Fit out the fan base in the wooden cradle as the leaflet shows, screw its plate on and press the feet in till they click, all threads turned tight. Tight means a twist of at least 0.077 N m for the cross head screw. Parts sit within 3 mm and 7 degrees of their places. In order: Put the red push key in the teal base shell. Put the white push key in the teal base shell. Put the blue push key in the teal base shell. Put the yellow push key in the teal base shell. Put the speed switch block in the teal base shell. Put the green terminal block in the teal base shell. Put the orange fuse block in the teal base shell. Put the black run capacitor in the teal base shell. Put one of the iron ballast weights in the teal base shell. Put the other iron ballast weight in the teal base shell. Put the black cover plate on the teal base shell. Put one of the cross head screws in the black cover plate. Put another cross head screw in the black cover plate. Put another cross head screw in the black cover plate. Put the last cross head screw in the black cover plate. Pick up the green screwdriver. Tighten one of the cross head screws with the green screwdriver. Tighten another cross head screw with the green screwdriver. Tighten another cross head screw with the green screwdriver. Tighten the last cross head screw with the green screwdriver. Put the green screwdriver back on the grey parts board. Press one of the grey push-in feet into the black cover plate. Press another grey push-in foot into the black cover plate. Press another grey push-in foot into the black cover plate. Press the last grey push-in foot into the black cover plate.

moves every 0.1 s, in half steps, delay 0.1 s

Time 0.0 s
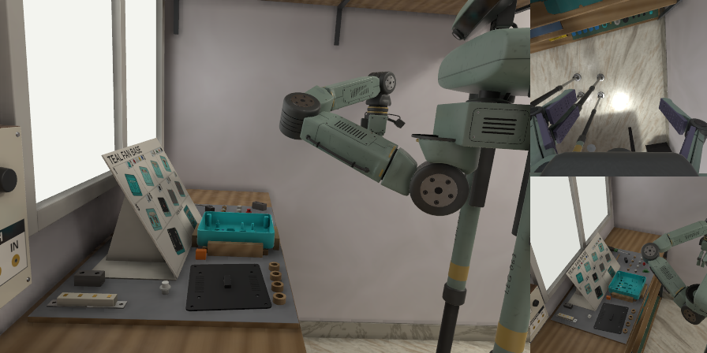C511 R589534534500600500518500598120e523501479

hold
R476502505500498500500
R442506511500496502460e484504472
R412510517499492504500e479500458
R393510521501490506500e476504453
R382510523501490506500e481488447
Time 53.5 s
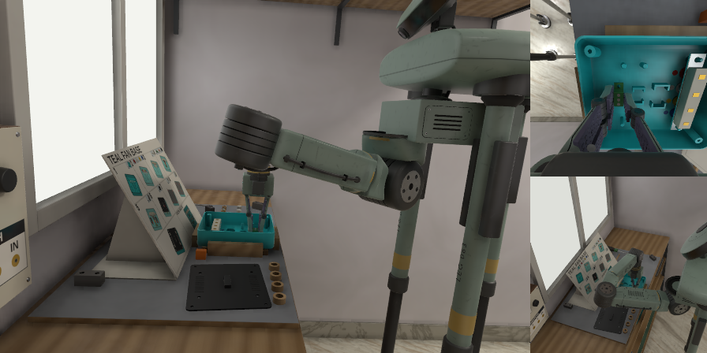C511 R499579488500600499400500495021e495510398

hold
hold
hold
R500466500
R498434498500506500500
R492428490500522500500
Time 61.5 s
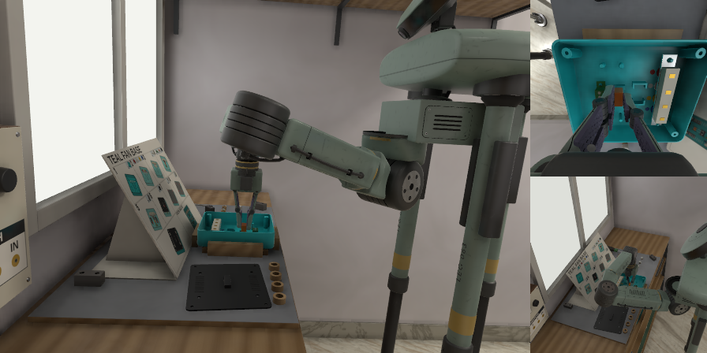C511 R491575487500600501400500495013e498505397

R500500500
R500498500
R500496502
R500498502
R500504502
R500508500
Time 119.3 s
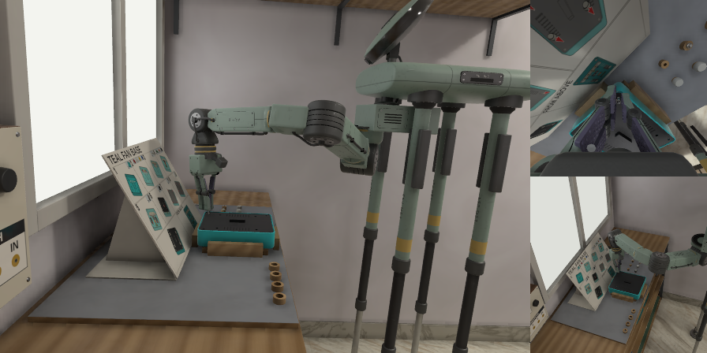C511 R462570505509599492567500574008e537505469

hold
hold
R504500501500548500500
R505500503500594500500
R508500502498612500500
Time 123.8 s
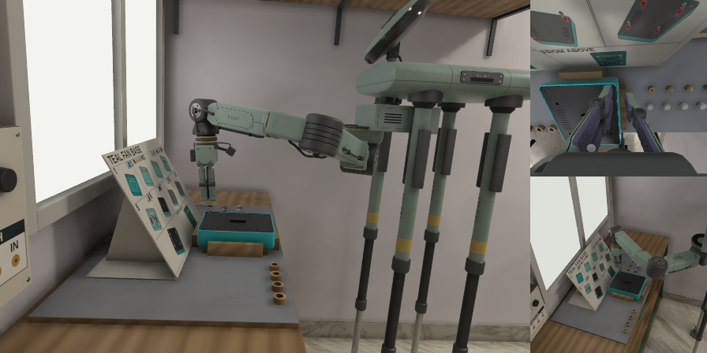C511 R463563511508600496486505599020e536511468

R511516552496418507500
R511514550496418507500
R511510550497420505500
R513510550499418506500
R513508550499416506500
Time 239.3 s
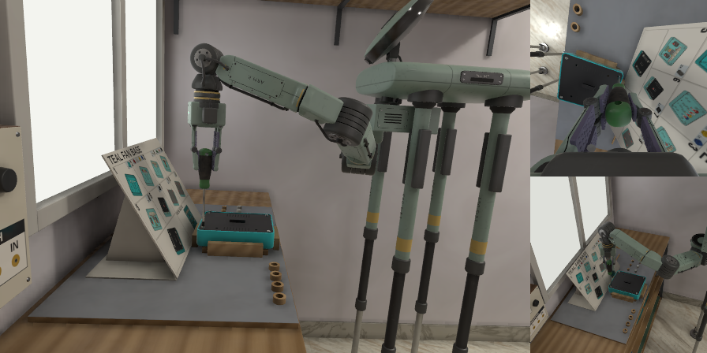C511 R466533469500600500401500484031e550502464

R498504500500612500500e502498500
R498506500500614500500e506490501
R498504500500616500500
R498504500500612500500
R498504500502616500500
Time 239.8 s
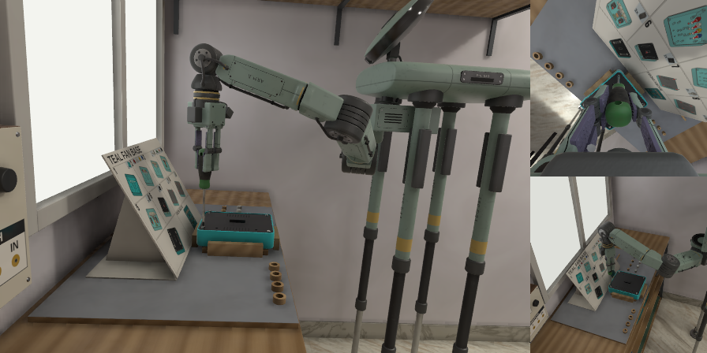C511 R465533469500600500437500577031e550503464

R500504502502608500500
R500504502500568500500
hold
R498504500502504500500
hold
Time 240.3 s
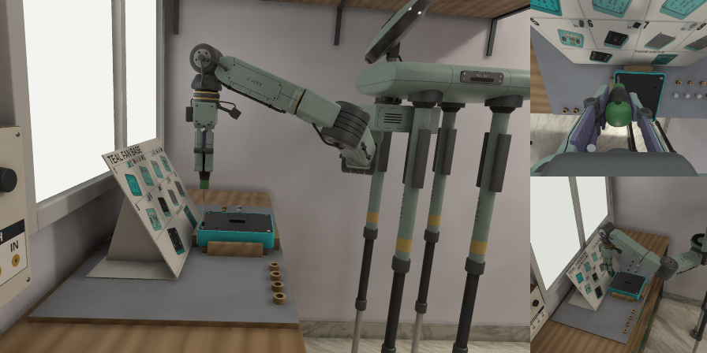C511 R465533469500600500493500600031e549505463

hold
R500500502500494500500
R500496502500482500500
R500496500502444500500
R500496500502404502500
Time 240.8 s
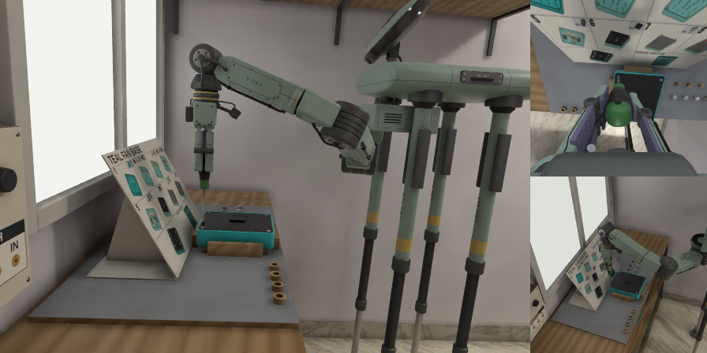C511 R465533469500600500482500598031e549504463

R502498500500384500500
R502500500500378500500
R500500498500382500500
R500500498502380500500e508474508
R500498500502378500500
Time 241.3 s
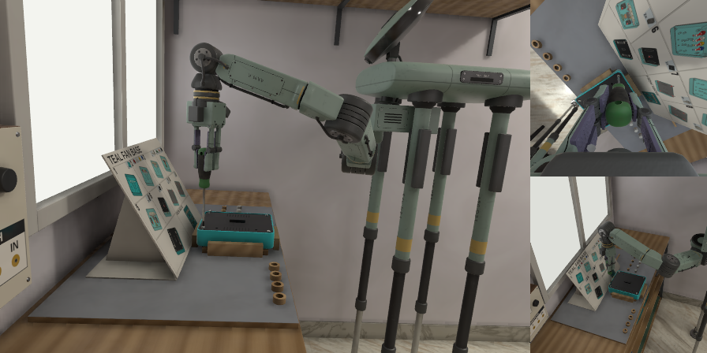C511 R465533469500600500405500531031e551499465

R502498500500382500500
R502500500500378500500
R502500500500378500500
R500500500500378500500
R500500502500380500500e501490504
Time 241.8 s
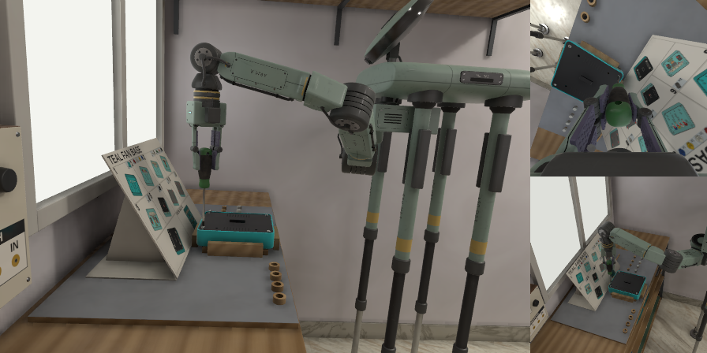C511 R466533469500600500431500428031e553492467

R500500502500382500500
R502500500500378500500e500500500
R502500500500378500500e498504498
R500500502500380500500e497506497
R500500502502380500500e498504498
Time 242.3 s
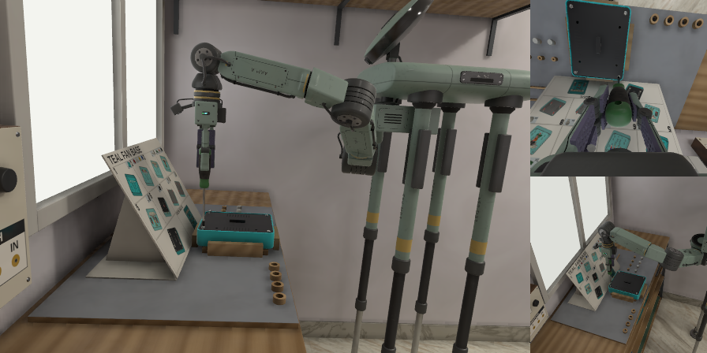C511 R466533469500600500535500406031e553492467

R500500502502380500500e500496502
R500500500502378500500e498502500
R498500500502384498500
R498504500500400498500e496504499
R500508500500434500500e498514491
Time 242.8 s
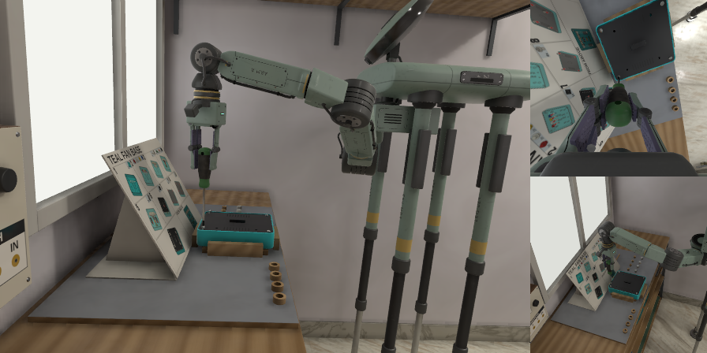C511 R465533469500600501599500488031e553492467

R500508500500510500500e498522489
R500504500502578500500e496526489
R500504500500612500500
R500504500502620500500e497516493
R500504500502620500500
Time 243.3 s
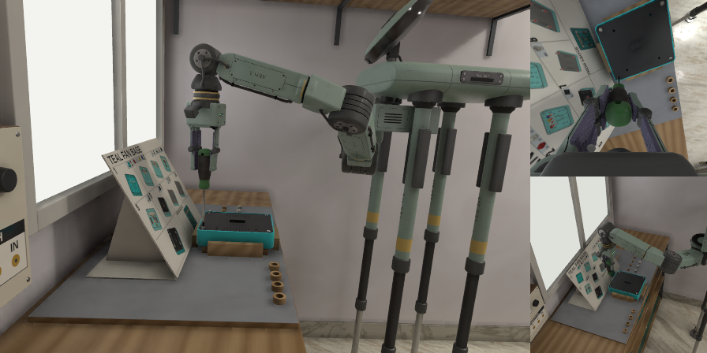C511 R465533469501600500586500449031e552497465

R500504500502622500500
R500504500502622500500
R500504500502620500500
R500504500502620500500
R498504500502620500500e498508498
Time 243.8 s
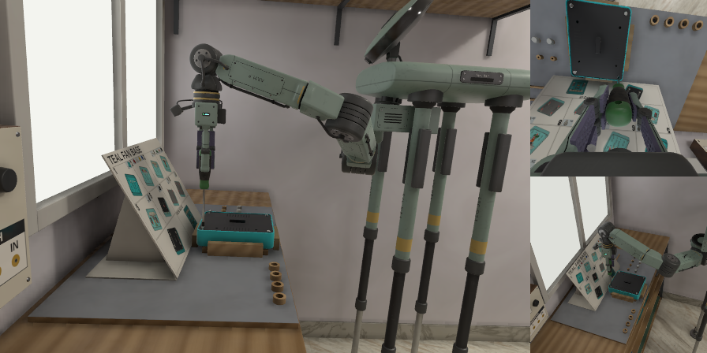C511 R466533469501600500493500400031e550502464

R498504500502620498500e504500501
R500504500502620498500
R500504500502622500500e500504498
R500504500500620500500e504494501
R500504500500620500500
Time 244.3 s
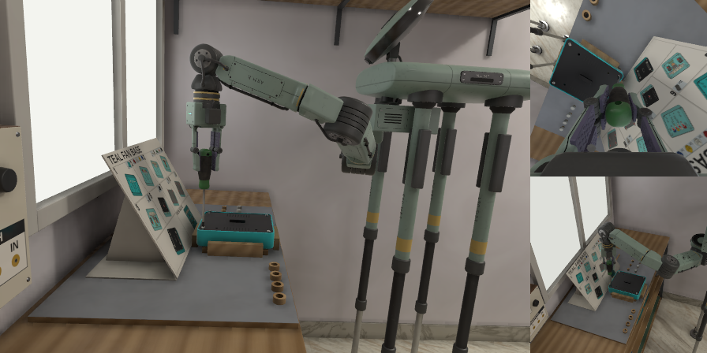C511 R465533469500600500408500460031e551501464

R498504500500624500500
R498504500500620500500e500496500
R498504500500622500500
R498504500500620500500
R498504500500620500500
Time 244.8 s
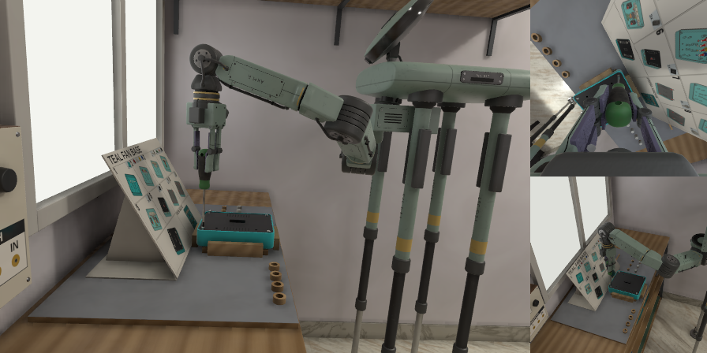C511 R465533469500600500423500564031e550503463

R498504500502620500500
R498504502502614500500e500506498
R498504502502570500500
R500504502500526502500
hold
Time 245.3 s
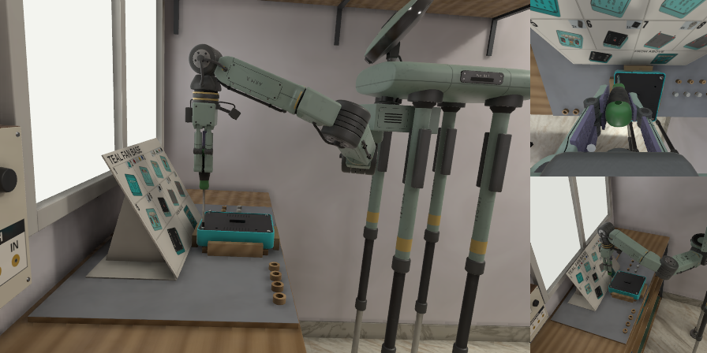C511 R465533469500600500498500600031e549504463

hold
R500500500502494500500
R500496500502482500500
R500496500502444500500
R500496500500404500500
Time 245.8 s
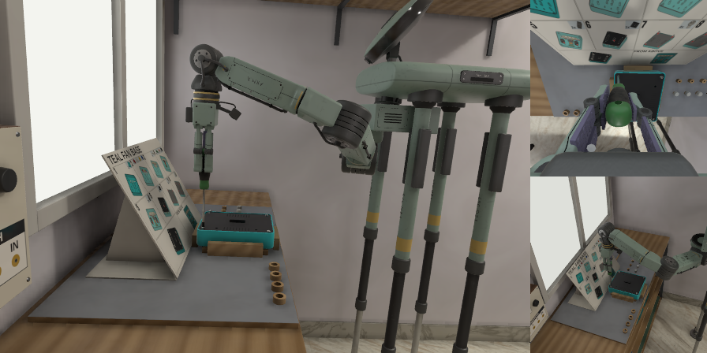C511 R465533469500600500488500599031e550503463

R500498500500384500500
R500498500500380500500e508474508
R502498498500378500500
R502498498500378500500
R500500500500380500500
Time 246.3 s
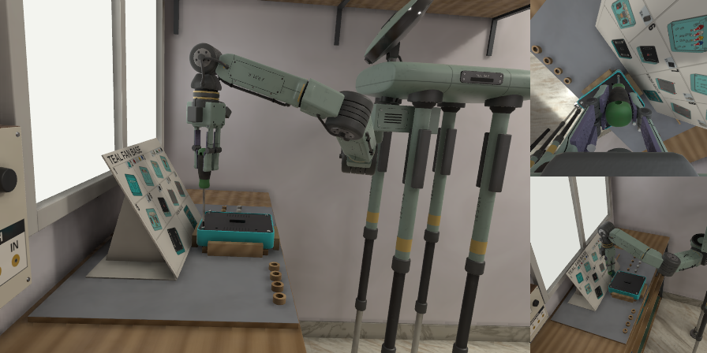C511 R465533469500600500407500536031e552497465

R500500500500382500500
R502500500500380500500
R502500500500380502500
R500500502500378500500e505488505
R500498502500380500500
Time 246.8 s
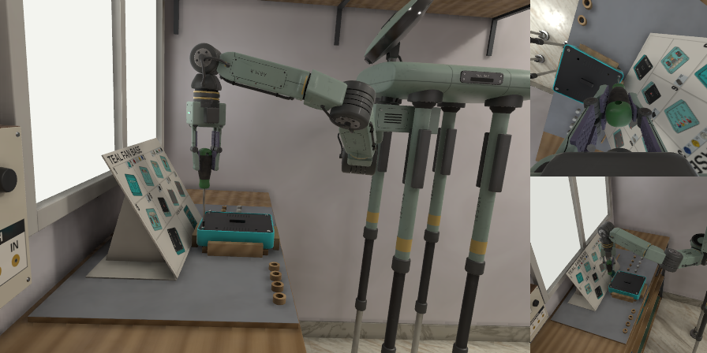C511 R466533469500600500427500432031e553492467

R500500500500380500500e500502500
R502500500500380500500e500506498
R500500500500378500500e500504498
R500500502500380500500e500502498
R500500502500378500500
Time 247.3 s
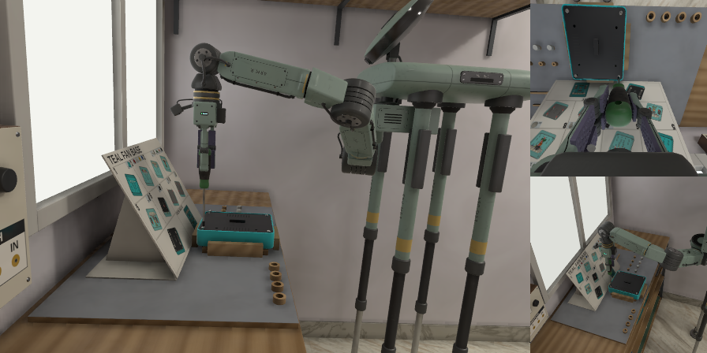C511 R465533469501600500530500405031e553492467

R500500500500382500500e500502500
R500500500502378500500e500504498
R498500500500382500500e499510496
R498504500500402500500
R500508502500434500500
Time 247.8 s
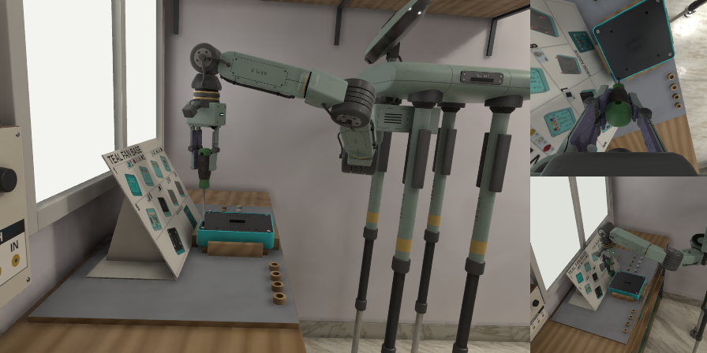C511 R465533469500600501598500481031e553492467

R500504502500508500500
R500504500500576500500
R500504500502608500500
R500504500502618500500
R500504500502620500500
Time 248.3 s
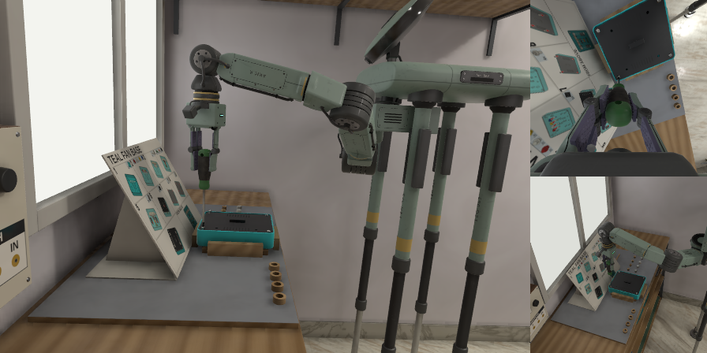C511 R465533469501600500583500445031e552496466

R500504500502620500500e497518493
R500504500502620500500
R500504500502616500500
R498504500502618500500
R498504500502620500500
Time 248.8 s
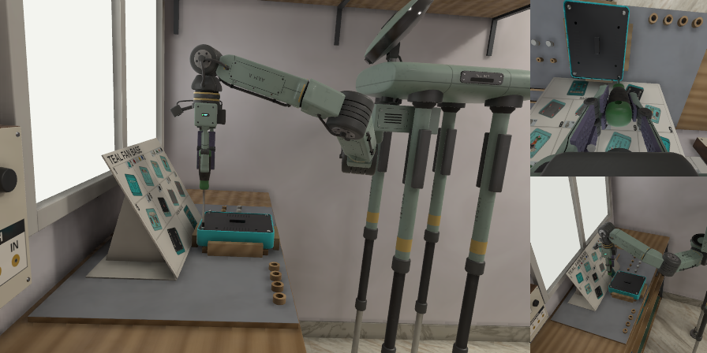C511 R466534469500600500490500400031e551501464

R500504500502620498500e497512497
R500504500500618498500e502498500
R500504500500618500500
R500502500500620498500
R498502500500616498500e502496502
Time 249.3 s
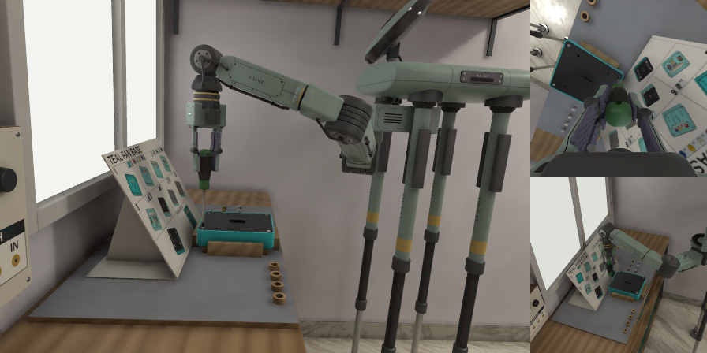C511 R465534469500600500407500463031e550503463

R498502500500618500500
R500502500502618500500
R498502500500616500500e500498500
R498504500500618500500e506490501
R500504500500616500500
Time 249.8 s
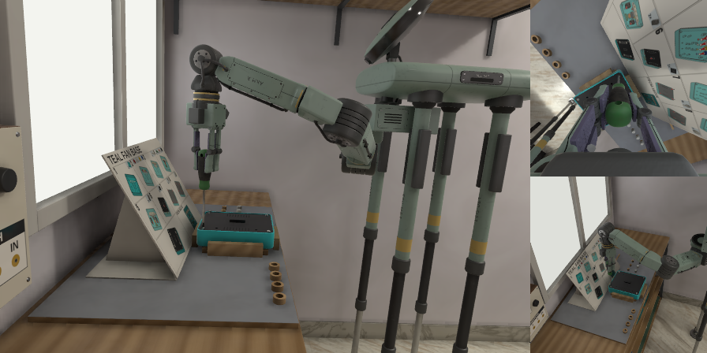C511 R465534469500600500425500566031e550502464

R500504502500616500500
R498504502502610500500
R498502502502570500500
hold
R500502500
